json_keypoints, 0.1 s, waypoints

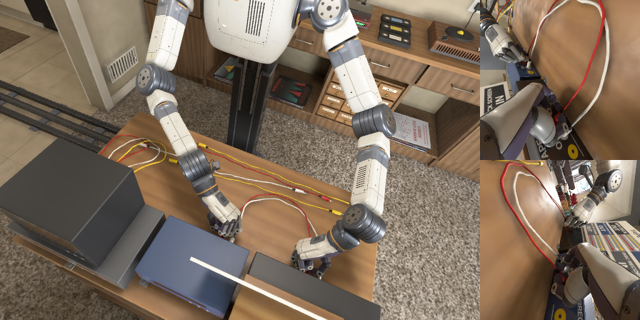R 615 171 829, 53 15 -83, 1 98 19, 2, tips 19 34 107, 19 56 107, 7 45 63, -10 43 55, -22 42 51. L 619 418 827, 53 22 -82, 1 96 26, 2, tips 19 -34 107, 19 -56 108, 6 -45 63, -10 -43 56, -22 -42 51. Camera 900 251 1572, -60 -15 -79, -36 93 10
{"right": {"points": [551.2, 153.1, 928.7, 614.9, 160.5, 826.7, 615.1, 182.0, 830.7], "thumb": [19.2, 33.8, 106.9], "index": [18.6, 55.9, 107.5], "middle": [6.8, 45.3, 62.9], "ring": [-10.2, 43.1, 55.5], "little": [-22.0, 41.7, 50.9]}, "left": {"points": [555.2, 392.6, 925.3, 619.1, 428.9, 829.8, 618.8, 408.0, 824.2], "thumb": [18.8, -34.3, 107.0], "index": [19.3, -56.3, 107.6], "middle": [6.3, -45.5, 62.9], "ring": [-9.8, -42.9, 55.5], "little": [-21.9, -42.4, 50.6]}}

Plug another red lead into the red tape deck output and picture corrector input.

{"right": {"points": [554.6, 153.1, 927.9, 618.7, 161.3, 826.3, 618.9, 181.0, 830.0], "thumb": [19.9, 50.1, 97.4], "index": [21.8, 42.4, 98.7], "middle": [6.8, 44.6, 62.6], "ring": [-9.7, 42.1, 56.3], "little": [-21.3, 40.9, 51.7]}, "left": {"points": [558.0, 392.8, 924.9, 622.0, 428.4, 829.4, 621.8, 409.1, 824.1], "thumb": [20.1, -50.1, 98.0], "index": [21.4, -42.4, 98.8], "middle": [6.3, -45.5, 63.0], "ring": [-10.1, -42.7, 55.5], "little": [-21.5, -42.5, 50.8]}}
